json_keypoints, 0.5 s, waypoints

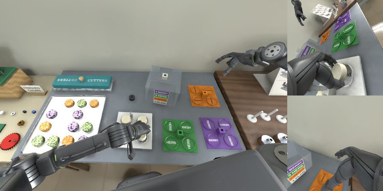R 501 -509 237, 14 45 -88, 95 -30 0, 81, tips 13 -11 103, 20 89 104, 5 90 105, -8 33 56, -18 33 50. L 332 -59 52, 13 4 -99, -34 94 0, 44, tips 13 -10 105, 20 -67 105, 5 -67 106, -8 -35 51, -18 -33 46. Base. Camera 124 -20 655, 58 -14 -80, -24 -97 0
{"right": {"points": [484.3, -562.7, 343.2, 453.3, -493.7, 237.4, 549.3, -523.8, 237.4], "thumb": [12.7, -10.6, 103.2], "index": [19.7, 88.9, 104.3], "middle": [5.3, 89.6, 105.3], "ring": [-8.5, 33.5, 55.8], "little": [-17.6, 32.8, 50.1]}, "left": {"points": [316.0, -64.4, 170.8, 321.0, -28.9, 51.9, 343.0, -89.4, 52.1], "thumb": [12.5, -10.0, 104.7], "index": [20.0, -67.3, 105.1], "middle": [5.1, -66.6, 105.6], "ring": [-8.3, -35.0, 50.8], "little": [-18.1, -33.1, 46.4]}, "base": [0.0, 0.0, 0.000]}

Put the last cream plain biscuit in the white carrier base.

{"right": {"points": [484.5, -562.8, 343.1, 453.5, -493.8, 237.2, 549.4, -523.9, 237.2], "thumb": [12.5, -10.3, 103.3], "index": [19.8, 89.0, 104.3], "ring": [-8.6, 33.8, 55.2], "little": [-17.3, 32.8, 50.1]}, "left": {"points": [316.4, -64.5, 155.2, 324.1, -36.3, 36.2, 340.8, -82.3, 36.5], "thumb": [12.6, -15.0, 103.7], "index": [20.0, -64.3, 105.1], "middle": [5.1, -63.5, 104.6], "ring": [-8.3, -35.1, 50.5], "little": [-18.0, -33.1, 46.4]}}
